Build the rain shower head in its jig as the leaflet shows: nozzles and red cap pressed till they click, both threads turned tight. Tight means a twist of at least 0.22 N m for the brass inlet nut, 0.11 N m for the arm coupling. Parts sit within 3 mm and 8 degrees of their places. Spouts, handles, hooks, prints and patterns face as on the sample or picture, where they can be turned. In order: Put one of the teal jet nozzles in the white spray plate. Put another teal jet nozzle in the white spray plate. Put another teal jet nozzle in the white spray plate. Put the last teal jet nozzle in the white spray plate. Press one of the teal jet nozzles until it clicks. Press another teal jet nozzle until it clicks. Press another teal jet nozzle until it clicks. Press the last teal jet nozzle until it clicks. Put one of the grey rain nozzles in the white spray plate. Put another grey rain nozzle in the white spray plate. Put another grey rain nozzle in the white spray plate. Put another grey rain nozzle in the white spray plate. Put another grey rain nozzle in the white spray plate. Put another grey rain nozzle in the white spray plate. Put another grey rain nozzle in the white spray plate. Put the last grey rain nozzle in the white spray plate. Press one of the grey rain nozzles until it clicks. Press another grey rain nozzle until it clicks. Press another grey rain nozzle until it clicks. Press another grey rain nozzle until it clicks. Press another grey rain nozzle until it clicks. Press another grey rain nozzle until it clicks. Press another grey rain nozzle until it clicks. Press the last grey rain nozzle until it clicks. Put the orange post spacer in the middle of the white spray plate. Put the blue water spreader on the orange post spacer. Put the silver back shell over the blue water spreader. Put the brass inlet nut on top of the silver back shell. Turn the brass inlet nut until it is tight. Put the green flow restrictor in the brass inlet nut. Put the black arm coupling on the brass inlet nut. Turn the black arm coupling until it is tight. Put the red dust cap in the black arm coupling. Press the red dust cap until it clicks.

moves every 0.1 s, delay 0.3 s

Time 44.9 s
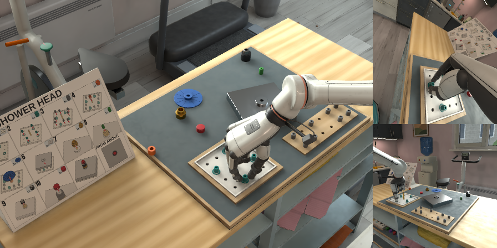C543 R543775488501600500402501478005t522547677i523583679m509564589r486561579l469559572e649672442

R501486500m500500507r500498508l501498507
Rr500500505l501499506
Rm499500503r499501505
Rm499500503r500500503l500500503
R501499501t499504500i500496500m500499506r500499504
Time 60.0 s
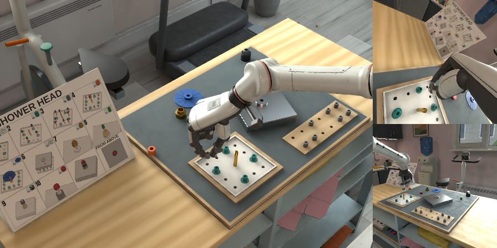C543 R517768502501600500400501506000t521551677i523581678m509564589r485560580l469559572e633674452

hold
hold
hold
R502499500
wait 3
R500505500
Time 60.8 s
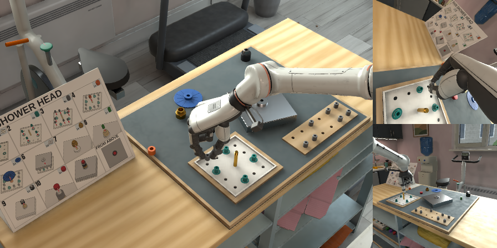C543 R517770503500600500400500506000t521551677i523581678m509564589r485560580l469559572e633674452

R500510500
R500511499
R501507499
R501506500
R501504500
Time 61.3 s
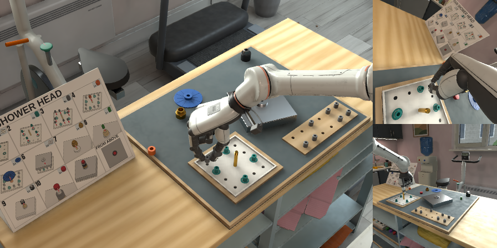C543 R517772503500600500400500506000t521551677i523581678m509564589r485560580l469559572e632674453

R501502500
hold
hold
Rt501506499i501495499
R501500500t500499500i500499500
Ri500501500
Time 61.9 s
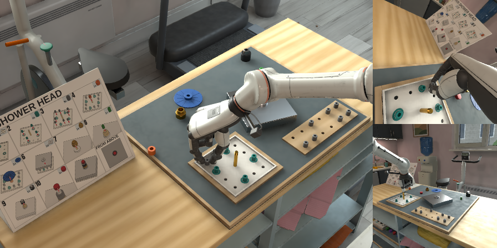C543 R517775503500600500400500506001t521550677i523581679m509564589r485560580l469559572e632675453

Rt500498500i500501500
Rt500498500i500502500
Rt500498500i499503500
Rt500497500i499504500
R501497500t500499500m500498504r500499502l501498503
R501489500m500499506r501496505l500499505
R502480500r500498508l500499504
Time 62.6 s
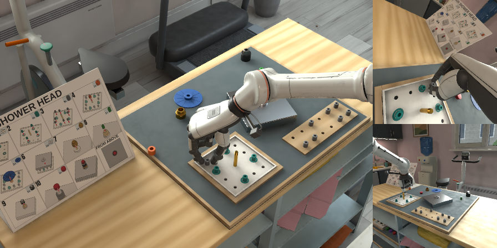C543 R517775503500600500400500506006t521547677i523584679m509564589r485560580l469559572e632675453

R509471502m500500510l501498507
R519468504r500500504l501498506
R531472507m500501506r500500503l501499505
R542480510m500500503r500500503
R549491512499500499500m500500503r500500503l501500502
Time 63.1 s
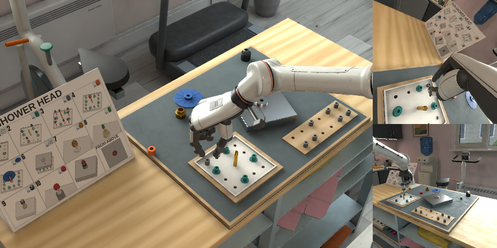C543 R519766503500600500400500506007t521546677i522587679m509562599r486558588l469556579e634674452

R554497513r500500503
R556500513r500500503
R557500513m500500501l500500501
R556500513r500500501
R556500513
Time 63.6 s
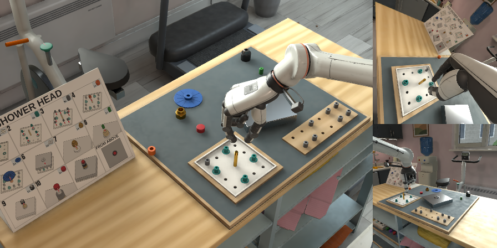C543 R543759509499600500400499506007t521546677i522587679m509562605r486557593l470556584e648672443

R556500514
R555502514
R549507512
R542514509
R529523507
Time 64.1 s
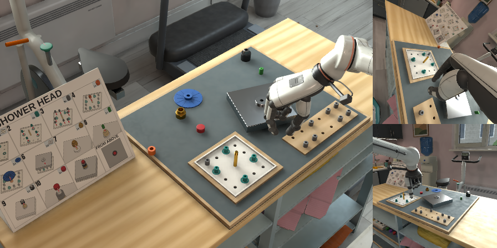C543 R573759517498600501400498506007t521546677i522587679m509562605r486557594l470556585e654673432

R519529505
R511527503
R504518501
R501511500
R501508499
